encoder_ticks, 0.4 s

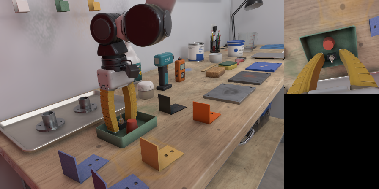R joints -63 49 151 0 90 18, 278 488 14, 0 0 -100, -71 70 0, 46. Torso joints 231. Camera -253 440 279, 95 -3 -32, -6 -99 -8
1330,2600,3768,2048,3071,2249,46,231

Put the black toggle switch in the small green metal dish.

1330,2517,3692,2048,3071,2249,86,231
